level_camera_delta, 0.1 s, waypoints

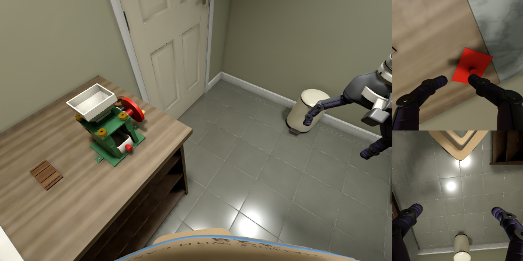R 300 315 220, 0 100 0, -72 0 70, 104, tips 0 -61 146, 0 60 147. L -675 463 211, -21 97 10, -88 -15 -45, 30, tips 0 24 146, 0 -23 146. Base. Camera 572, 0 80 60, 100 0 0

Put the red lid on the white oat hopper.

R500500500500500500499t500500500i500500500 L461526511516441497499i500500500 B500500499
